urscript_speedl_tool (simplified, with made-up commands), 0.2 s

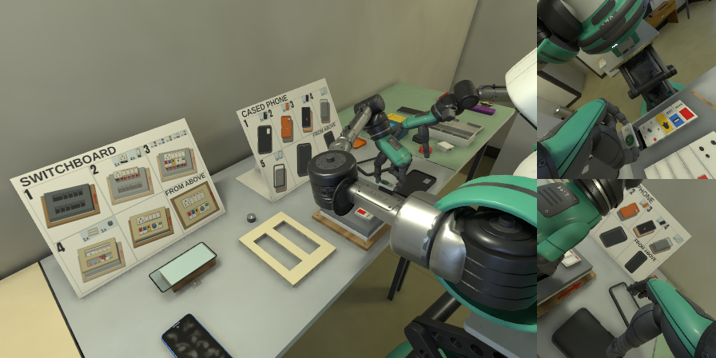R 431 509 871, 0 100 0, -83 0 56, 96, tips 15 -12 123, 21 106 124, 4 106 125, -13 107 122, -28 104 102. L 329 531 720, 1 100 -1, -70 1 72, 26, tips 15 -17 124, 16 -71 125, 6 -46 62, -10 -43 56, -22 -41 51. Camera 633, -1 58 82, 100 2 0

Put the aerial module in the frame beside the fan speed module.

right: speedl(in_tool([0.000, 0.000, 0.000, 0.00, 0.00, 0.00]), a=5)
right: rq_move(0)
right: set_thumb([0.000, 0.000, 0.000])
right: set_index([0.000, 0.000, 0.000])
right: set_middle([0.000, 0.000, 0.000])
right: set_ring([0.000, 0.000, 0.000])
right: set_little([0.000, 0.000, 0.000])
left: speedl(in_tool([0.002, -0.002, 0.006, -0.02, 0.01, -0.01]), a=5)
left: rq_move(227)
left: set_thumb([0.000, 0.000, 0.000])
left: set_index([0.000, 0.000, 0.000])
left: set_middle([0.000, 0.000, 0.000])
left: set_ring([0.000, 0.000, 0.000])
left: set_little([0.000, 0.000, 0.000])
